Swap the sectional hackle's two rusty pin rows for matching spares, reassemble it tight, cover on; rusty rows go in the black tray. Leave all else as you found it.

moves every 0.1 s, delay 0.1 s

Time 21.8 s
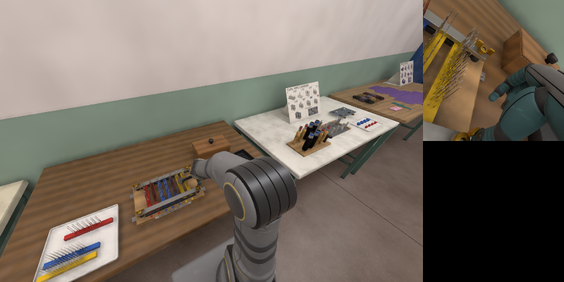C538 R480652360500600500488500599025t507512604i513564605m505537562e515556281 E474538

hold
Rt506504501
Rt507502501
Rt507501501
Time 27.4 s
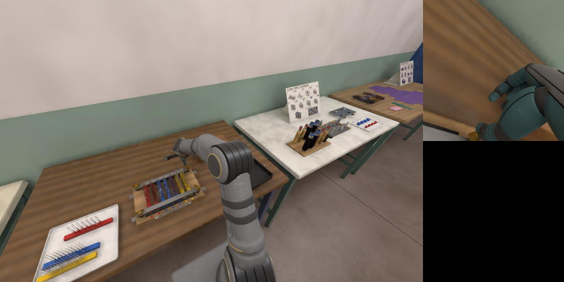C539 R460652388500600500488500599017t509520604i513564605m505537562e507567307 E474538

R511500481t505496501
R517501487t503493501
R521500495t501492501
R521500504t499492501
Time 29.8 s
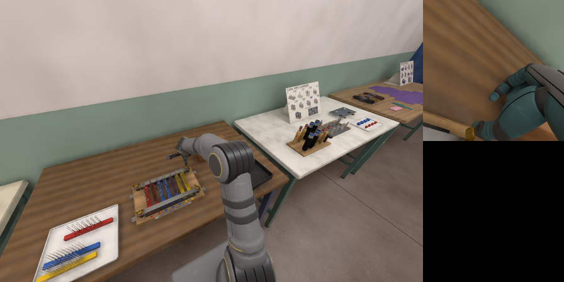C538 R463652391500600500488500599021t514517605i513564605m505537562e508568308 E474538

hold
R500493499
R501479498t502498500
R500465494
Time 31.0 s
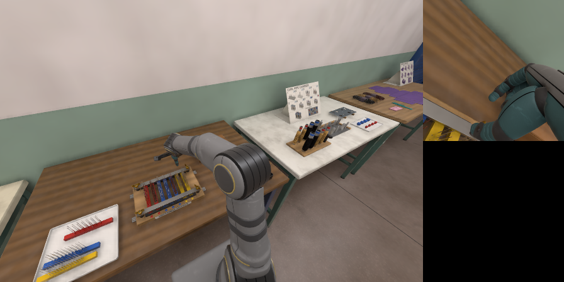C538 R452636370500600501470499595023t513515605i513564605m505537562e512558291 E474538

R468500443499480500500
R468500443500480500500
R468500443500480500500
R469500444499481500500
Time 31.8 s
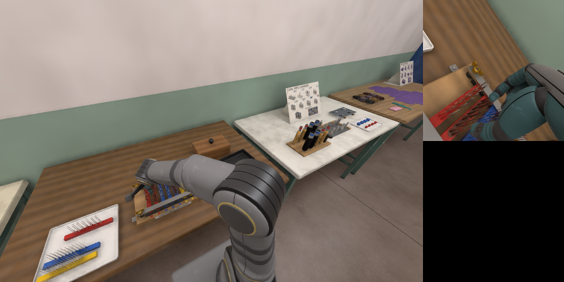C538 R431636332500600500432500573023t513515605i513564605m505537562e511555278 E474538

R482523476
R485530484e488506523
R489531490e487506523
R493528495
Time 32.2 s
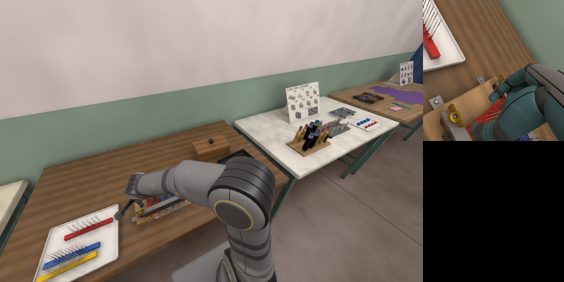C538 R425644323501600500427501569023t513515605i513564605m505537562e508557284 E474538

R497524498
R500520500
R501512501
hold
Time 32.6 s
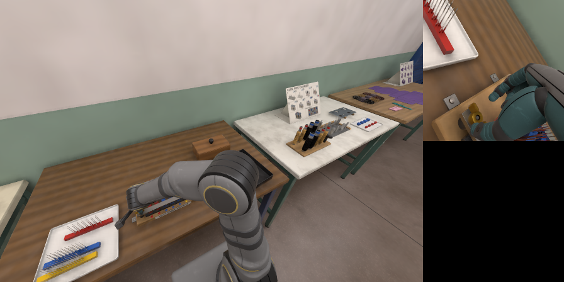C538 R424652322500600499427501568023t513515605i513564605m505537562e504559287 E474538

hold
hold
R503499505
R504499509
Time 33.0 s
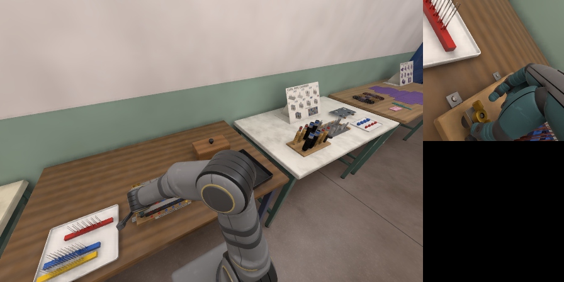C538 R424653323500600499427500569023t513515605i513564605m505537562e504559288 E474538

R504499512
R501499513
R498500513
R495500513
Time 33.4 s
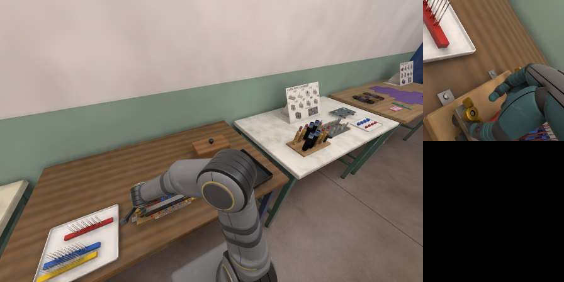C538 R424653326500600499427501569025t515513605i513564605m505537562e504559289 E474538

R492500512t498503499
R489499510t497504499
R484499506
R481499500t499505500
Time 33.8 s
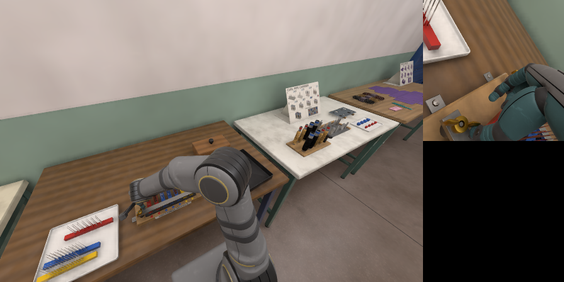C538 R421653330500600499427501569025t511512604i513564605m505537562e502561293 E474538

R482500492t501506500
R486499485
R493499480t503504500
R501499478t504503500
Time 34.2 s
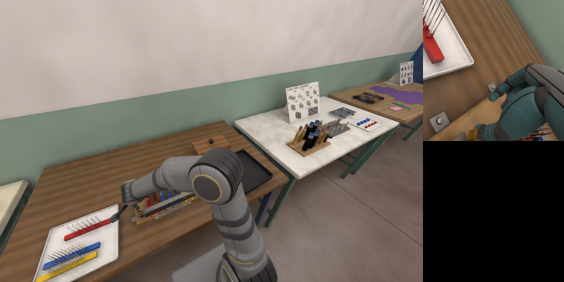C538 R416653326500600499427501569020t509517604i513564605m505537562e500562293 E474538

R510500480t505501500
R516500484t505498500
R521500493t504495501
R523500502t502493501
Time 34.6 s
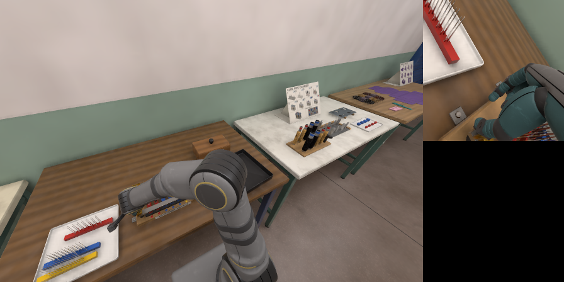C538 R420653320500600500427500568016t515521604i513564605m505537562e502559288 E474538

R520500511t500492501
R515500517t498493501
R507500521t497494500
R499500523t496496500
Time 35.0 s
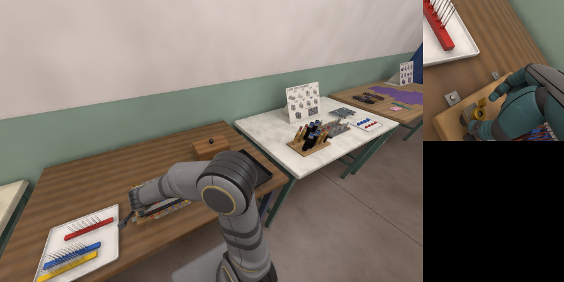C538 R425653325500600500427500569025t517513605i513564605m505537562e505558287 E474538

R490500520t495499500
R483499515t495502500
R480499506t495505500
R479499498t497507499
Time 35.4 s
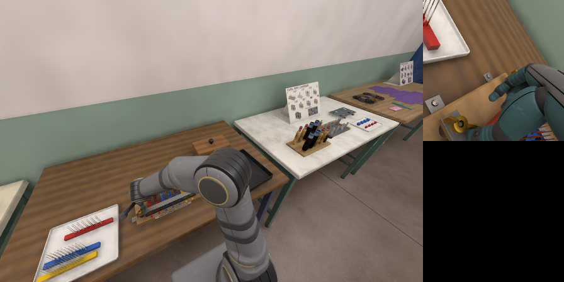C538 R420653330500600499427501569029t511508605i513564605m505537562e502561292 E474538

R482499489t499508499
R487499483t502508499
R496499479t504507500
R504499478
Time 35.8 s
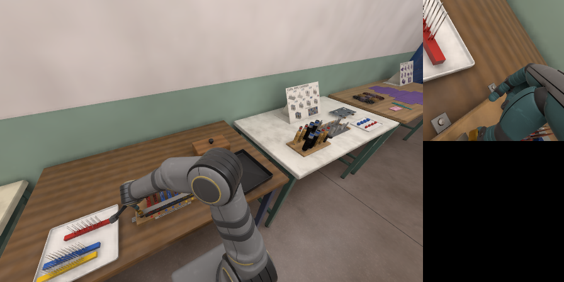C539 R416653325500600500427501568020t508517603i513564605m505537562e499562292 E474538

R512500481t506501501
R518500486t506498501
R522500496500500500500t505495501
R523500505t503493501
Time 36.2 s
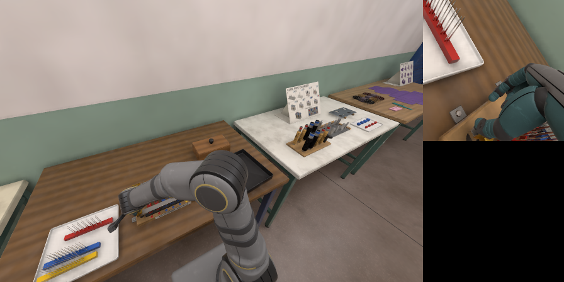C538 R421652320500600500427500568016t515521604i513564605m505537562e503559287 E474538

R519500513t501493501
R513500519t499493500
R504500522t496494500
R496500523t495496500e498506517
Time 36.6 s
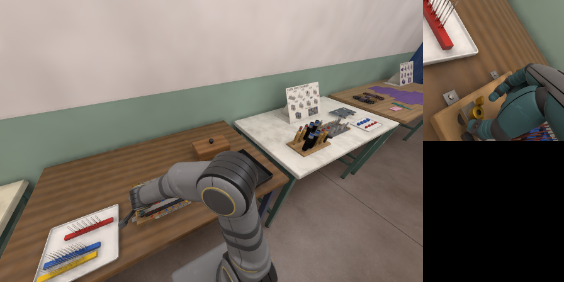C538 R425653325500600500427500568025t518513605i513564605m505537562e505558287 E474538

R488500519t494499500
R482499512t494503500
R478499503
R478499495t497507499
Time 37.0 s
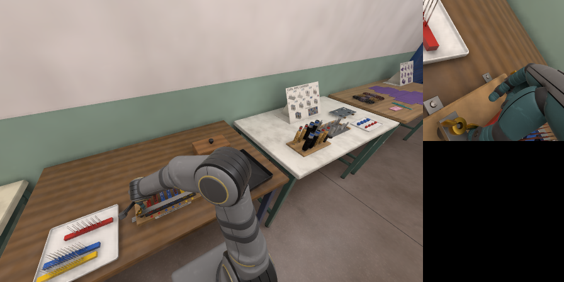C538 R420652330500600499427501568029t511509605i513564605m505537562e502561293 E474538

R484499487t500508499
R490499481t502508499
R499499478t504506500
R506499479t506504500
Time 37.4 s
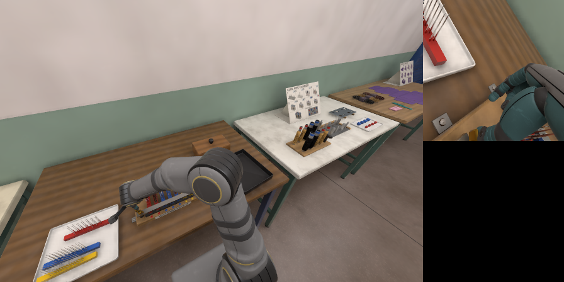C538 R416652325500600500427500568020t508518603i513564605m505537562e500561292 E474538

R514500483t506501501
R520500489t506497501
R523500498t505495501
R523500507t503493501
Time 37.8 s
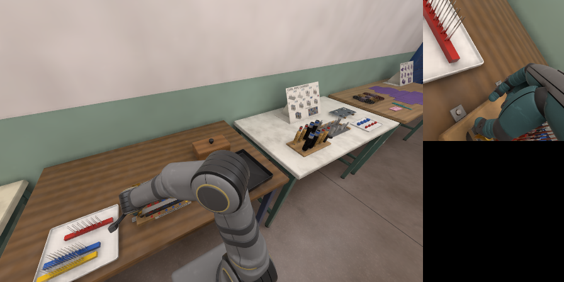C538 R421652320500600500427500568016t515521604i513564605m505537562e503559287 E474538

R517500516t500492501
R510500521t498493501
R501500523t495494501
R493500522t494497500
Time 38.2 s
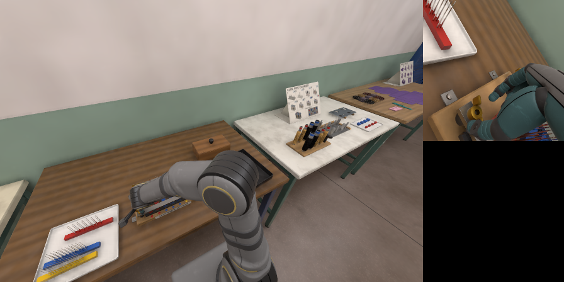C538 R425652326500600500427500568026t518512605i513564605m505537562e505558288 E474538

R485500517t494500500
R481500510t494503499
R479499500t496506499
R480499492t498507499
